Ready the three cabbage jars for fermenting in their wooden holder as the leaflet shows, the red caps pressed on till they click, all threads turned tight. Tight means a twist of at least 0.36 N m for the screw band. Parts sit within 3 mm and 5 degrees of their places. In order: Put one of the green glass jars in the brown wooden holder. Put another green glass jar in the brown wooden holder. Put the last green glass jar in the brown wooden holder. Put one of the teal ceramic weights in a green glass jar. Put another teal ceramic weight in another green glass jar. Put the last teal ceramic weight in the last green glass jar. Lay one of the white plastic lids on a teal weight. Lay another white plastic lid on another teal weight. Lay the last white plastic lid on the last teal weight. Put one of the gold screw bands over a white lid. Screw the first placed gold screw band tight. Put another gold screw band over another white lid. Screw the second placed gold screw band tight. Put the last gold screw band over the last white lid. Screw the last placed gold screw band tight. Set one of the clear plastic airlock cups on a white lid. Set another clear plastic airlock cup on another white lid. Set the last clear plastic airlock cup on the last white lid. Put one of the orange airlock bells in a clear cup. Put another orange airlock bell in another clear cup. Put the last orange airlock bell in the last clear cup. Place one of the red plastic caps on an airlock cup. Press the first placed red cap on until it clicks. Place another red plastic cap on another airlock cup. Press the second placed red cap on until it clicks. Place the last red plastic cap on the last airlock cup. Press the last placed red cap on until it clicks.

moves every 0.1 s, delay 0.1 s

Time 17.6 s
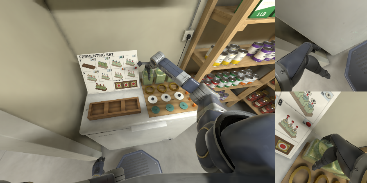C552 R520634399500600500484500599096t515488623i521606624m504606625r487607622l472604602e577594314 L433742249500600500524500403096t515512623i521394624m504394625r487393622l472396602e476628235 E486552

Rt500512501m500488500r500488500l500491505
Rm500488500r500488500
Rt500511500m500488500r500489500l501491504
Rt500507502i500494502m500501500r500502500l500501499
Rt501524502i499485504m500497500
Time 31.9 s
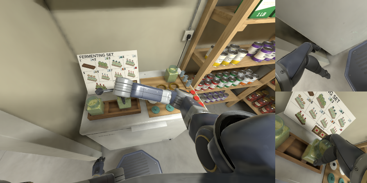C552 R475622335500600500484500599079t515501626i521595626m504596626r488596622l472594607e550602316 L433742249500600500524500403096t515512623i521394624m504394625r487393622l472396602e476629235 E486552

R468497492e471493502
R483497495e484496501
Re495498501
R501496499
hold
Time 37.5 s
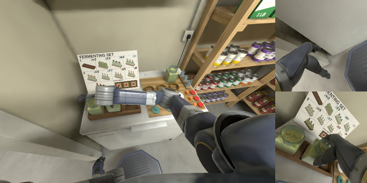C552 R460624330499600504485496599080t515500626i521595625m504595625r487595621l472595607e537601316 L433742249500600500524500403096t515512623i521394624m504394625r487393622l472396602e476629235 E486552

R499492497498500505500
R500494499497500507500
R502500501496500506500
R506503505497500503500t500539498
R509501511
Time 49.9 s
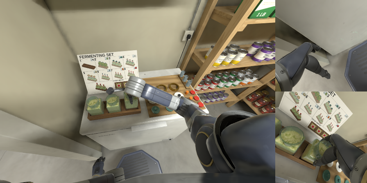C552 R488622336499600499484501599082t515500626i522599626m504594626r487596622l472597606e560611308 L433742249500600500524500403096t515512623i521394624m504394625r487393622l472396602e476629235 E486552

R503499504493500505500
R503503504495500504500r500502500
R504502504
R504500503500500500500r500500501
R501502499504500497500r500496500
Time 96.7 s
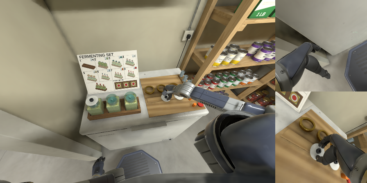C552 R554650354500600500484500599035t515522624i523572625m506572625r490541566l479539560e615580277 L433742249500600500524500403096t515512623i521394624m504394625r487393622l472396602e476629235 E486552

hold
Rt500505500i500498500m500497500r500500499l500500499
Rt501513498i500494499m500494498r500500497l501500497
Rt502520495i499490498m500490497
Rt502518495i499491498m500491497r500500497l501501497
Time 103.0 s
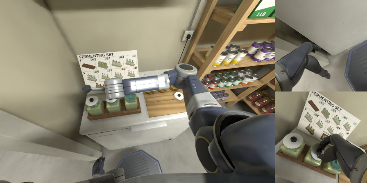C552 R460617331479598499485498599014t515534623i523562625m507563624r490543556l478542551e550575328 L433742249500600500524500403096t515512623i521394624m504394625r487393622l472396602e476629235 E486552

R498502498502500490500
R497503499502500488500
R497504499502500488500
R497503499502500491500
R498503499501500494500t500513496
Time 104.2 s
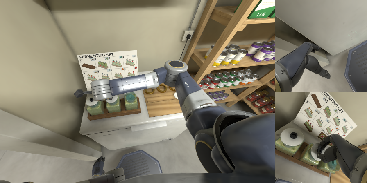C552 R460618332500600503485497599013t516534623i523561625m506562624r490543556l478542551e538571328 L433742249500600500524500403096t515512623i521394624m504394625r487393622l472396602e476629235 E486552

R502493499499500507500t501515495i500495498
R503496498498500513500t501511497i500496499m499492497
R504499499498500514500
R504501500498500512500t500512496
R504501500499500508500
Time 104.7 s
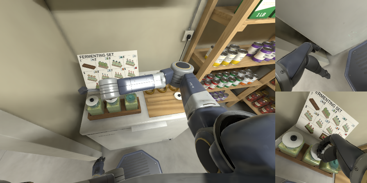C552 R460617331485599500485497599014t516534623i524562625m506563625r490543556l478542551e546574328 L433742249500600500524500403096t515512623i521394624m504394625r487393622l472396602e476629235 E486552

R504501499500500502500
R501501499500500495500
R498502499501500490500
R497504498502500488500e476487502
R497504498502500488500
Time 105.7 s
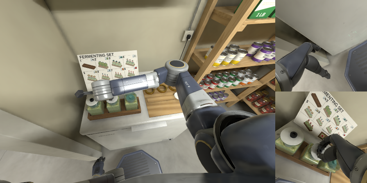C552 R460619331500600503485497599013t516534623i524562625m506563625r490543556l478542551e538571328 L433742249500600500524500403096t515512623i521394624m504394625r487393622l472396602e476629235 E486552

hold
Rt500513495i499494498m500492496
Rt500504499i500498500m500497499
R500500499t500499500i500501500m500501500
Rt500498500i500503500m500502500
R500499499t500497500i500504500m500503500
Rt500496500i500504500m500504500
R501496499i500503500
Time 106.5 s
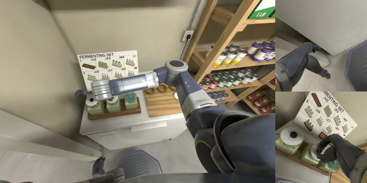C552 R460619331500600502485498599020t516531623i524566625m506566625r490543556l478542551e538571328 L433742249500600500524500403096t515512623i521394624m504394625r487393622l472396602e476629235 E486552

R503488500t500496500i500502500r500498503l501498502
R509482501499500500500t499494501i500504500m500503500r500498506l500498505
R526486505498500500500t499494501m500503500r500498506l501498505e528492503
R544494509i500503500r500500502l500499503
R553500511499500500500m500502500r500500502l500500502
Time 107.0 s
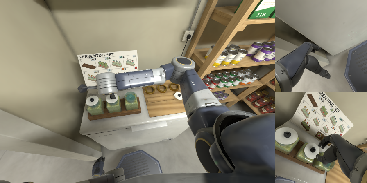C552 R468613333500600501485499599032t515524624i524571625m506571625r490540562l479539556e545568329 L433742249500600500524500403096t515512623i521394624m504394625r487393622l472396602e477628235 E486552

R555503512t500499500r500500502l500500502e560504491
R554505512t500499500r500499503e560503485
R553506511r500500502l501500502e560504479
R553508510r500500502e559504473
R553510510e557505467
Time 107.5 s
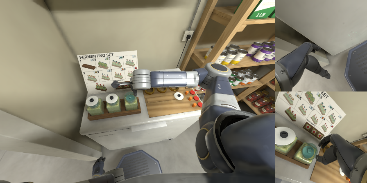C552 R498616339500600500485500599035t515522624i524572625m506572625r490540565l479539559e577571322 L433743249500600500524500403096t515512623i521394624m504394625r487393622l472396602e476629235 E486552

R552511511l500500501e553505462
R552513511e549504457
R551516511e543505454
R550517511e535504454
R550518511e531502453
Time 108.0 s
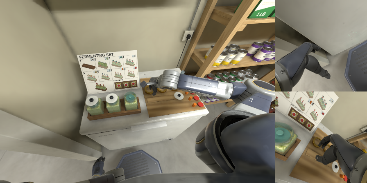C552 R526623346500600500485500599035t515522624i524572625m506572625r490540566l479539560e604573300 L433742249500600500524500403096t515512623i521394624m504394625r487393622l472396602e476629235 E486552

R551518511e525502454
R550518510e519501458
R550519510e514499463
R550519511e511496468
R550518511
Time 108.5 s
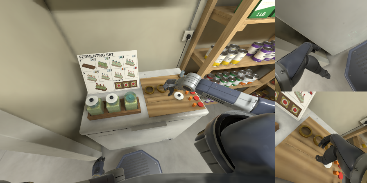C552 R554634352500600500485500599035t515522624i524572625m506572625r490540566l479539560e617573277 L433742249500600500524500403096t515512623i521394624m504394625r487393622l472396602e476629235 E486552

R549517510
R546516509
R536512507e502497491
R523508504e501496497
R511503502
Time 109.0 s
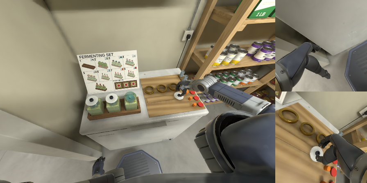C552 R578643358500600500485500599035t515522624i524572625m506572625r490540566l479539560e620572266 L433742249500600500524500403096t515512623i521394624m504394625r487393622l472396602e475629235 E486552

hold
hold
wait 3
R498499499
R497499498
hold
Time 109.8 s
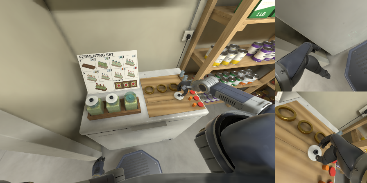C552 R580644358500600500485500599035t515522624i524572625m506572625r490540566l479539560e620571266 L433742249500600500524500403096t515512623i521394624m504394625r487393622l472396602e476629235 E486552

hold
hold
R500506499
R500514499
R500516499
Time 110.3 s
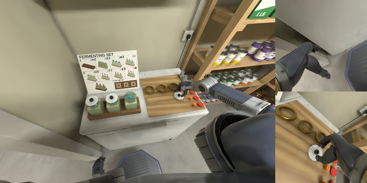C552 R579646358500600500485500599035t515522624i524572625m506572625r490540566l479539560e620572266 L433742249500600500524500403096t515512623i521394624m504394625r487393622l472396602e476629235 E486552

R500513499
R500507499
hold
hold
Rt500504500i500496500m500497500
Rt500511500i500489500m500489500
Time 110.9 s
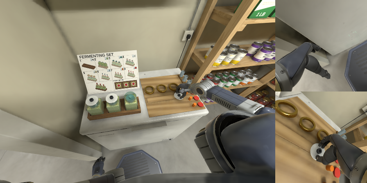C552 R580650358500600500485500599035t515522624i524572625m506572625r490540566l479539560e619576266 L433742249500600500524500403096t515512623i521394624m504394625r487393622l472396602e476629235 E486552

Ri500489500m500489500
Rt500508498i499497499m500497499l500500499
R499501499t501515496i499494498m500495498r500500497l500500497
Rt502520493i498491497m500492497l501500497
R499499499t502518494i499490497m500492497r500500497
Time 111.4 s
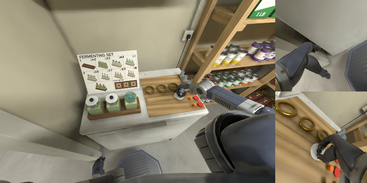C552 R580650358500600500485500599016t515532623i523563625m506563624r490540565l478539558e619576266 L433742249500600500524500403096t515512623i521394624m504394625r487393622l472396602e476629235 E486552

R496491498i499490497m500492497r500500497l501501497
R490482497t502517494
R475478493r500500497l500500498e501492504
R460477489i498490497r500500497l500500498e499496509
R453477488e497501514
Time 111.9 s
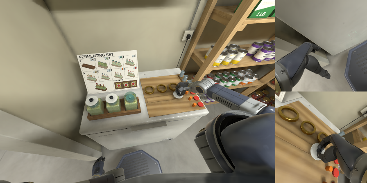C552 R574644357500600500485500599014t515533623i524562625m507562624r490540560l479540554e619574266 L433742249500600500524500403096t515512623i521394624m504394625r487393622l472396602e475629235 E486552

R451478488e495503520
R451478487r500501498l500501498e493503525
R452478487e491500530
R451478487
R451478488m499492496r499501499l500501499
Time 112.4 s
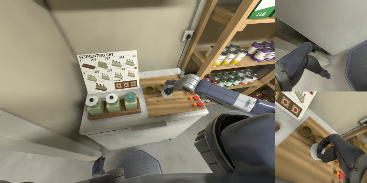C552 R548633350500600500485500599014t515533623i524562625m507562624r490541557l478541551e616575278 L433742249500600500524500403096t515512623i521394624m504394625r487393622l472396602e476629235 E486552

R451478487e479497543
R451478487e473494546
R451479487r500502500e467493547
R451480487e463495545
R450481487e455494544
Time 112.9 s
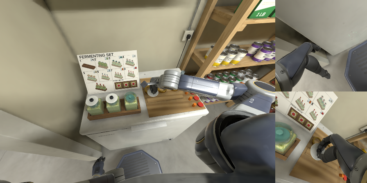C552 R521621344500600500485500599013t515533623i524562625m506561624r490542556l478542551e603573302 L433742249500600500524500403096t515512623i521394624m504394625r487393622l472396602e476629235 E486552

R449484487e451492541
R449492487e448495535
R452499487500499500500e449499527
R463502489t502514496i498491497m500494498r500500499
R476502493t502512497i498492498m500495499
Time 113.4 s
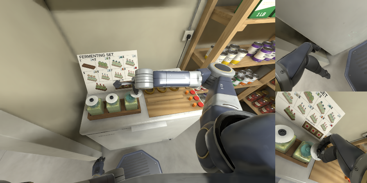C552 R495615338500600500485500599013t515533623i524562625m506561624r490543556l478542551e576570323 L433742249500600500524500403096t515512623i521394624m504394625r487393622l472396602e476629235 E486552

R489501496t501511497i499493498m500496499
R497500498
hold
hold
Rt501511497
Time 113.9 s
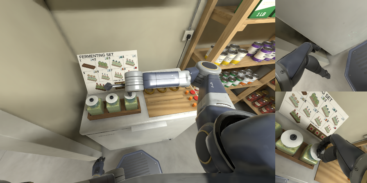C552 R488615336500600500484500599014t515533624i524562625m506561624r490543556l478541550e569571325 L433742249500600500524500403096t515512623i521394624m504394625r487393622l472396602e476628235 E486552

hold
hold
R501500499
hold
hold
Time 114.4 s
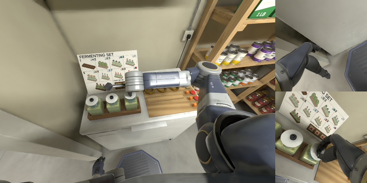C552 R488616336500600500484500599014t515532624i524562625m506561624r490543556l478541550e569571325 L433742249500600500524500403096t515512623i521394624m504394625r487393622l472396602e476628235 E486552

R500499499
hold
R501500499500500504500
R502501498499501511500
R503502498498501515500
R504503499498500514500t500510497i499494498e528515484
R504502500499500510500e521509487
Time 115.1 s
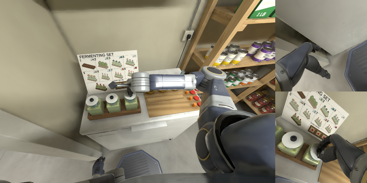C552 R488616336486599498485500599014t515532624i524562625m506561624r490543556l478541550e577576321 L433742249500600500524500403096t515512623i521394624m504394625r487393622l472396602e476628235 E486552

R504501499e512506492
R502501499500500498500
R499502499501500492500
R496503499502500489500
R496503499502500487500
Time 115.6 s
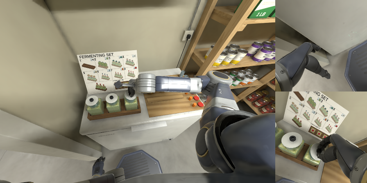C552 R489617336483598498485499599014t515532624i524562625m506561624r490543556l478541550e580577319 L433742249500600500524500403096t515512623i521394624m504394625r487393622l472396602e476629235 E486552

R497503498502500489500
R497502498502500493500
R498501498501500496500
Rt502513496i499493498m500494497
R500501499t502515495i498492497m500492496
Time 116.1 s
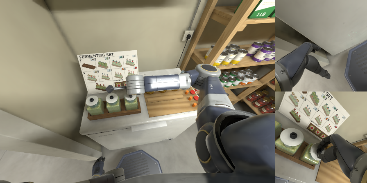C552 R488619336499600501485499599014t515533624i524562625m506562624r490543556l478541550e570573325 L433742249500600500524500403096t515512623i521394624m504394625r487393622l472396602e476629235 E486552

Rt503518494i498490497m499491496
hold
Rt501509497i499495498m500496498
R500500499t500499500i501500500m501500500
Rt500498500i500502500m501502500
R500499499t500497500i500503500m500503500
Rt500496500i500504500m500504500
R500498499t500494500i500504500m500505500r500499502l500499501
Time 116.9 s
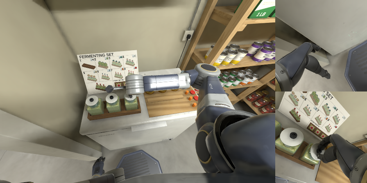C552 R488619336500600501485499599018t515530624i524564625m506563624r490543556l478541550e569573325 L433742249500600500524500403096t515512623i521394624m504394625r487393622l472396602e476629235 E486552

R501493499i500504500r500497503l500499503
R502485501500499500500m500502500r500498506l501498506e504489501
R509483509499495500500t500492500i500508500m500508501r500499504l500500504
R521487521499488500500t500484500i500515500m500516501l500500502
R530493530500484500500t500478500i500522500m500523500r500500502l500500502
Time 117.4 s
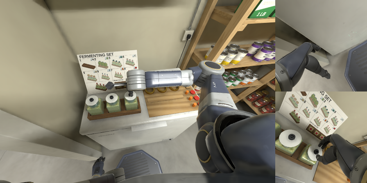C552 R490613338500600500481500598032t515523624i524571625m506570625r490540561l478540555e573570324 L433742249500600500524500403096t515512623i521394624m504394625r487393622l472396602e477628235 E486552

R533499533500482500500t500475500i500525500m500525500e547501473
R531507532500482500500t501482500i499515501m500518500r500500502e539505473
R528517529501482500500t500489500i499507500r500500502l501500502e531511474
R525526525501481500500i500503500r500500502
R523532522500481500500t500499500m500501500r500500502
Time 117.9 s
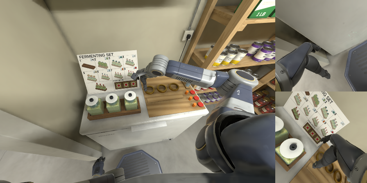C552 R506616355500600500451500587093t515492624i523600626m506601625r490540564l478540558e595572310 L433742249500600500524500403096t515512623i521394624m504394625r487393622l472396602e476629235 E486552

R521535521500482500500l500499501
R520536521501482500500
R520536520501482500500
R520536520500482500500
R517531517500484500500
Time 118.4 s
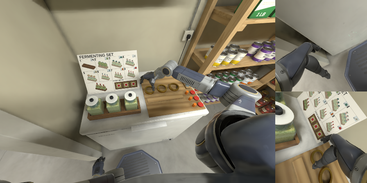C552 R518635367500600500424500565096t515491624i524603625m506602625r490540566l478539560e599582303 L433742249500600500524500403096t515512623i521394624m504394625r487393622l472396602e476629235 E486552

R512522512501488500500e493512501
R507513506501493500500e496505501
R502505501501497500500
hold
hold
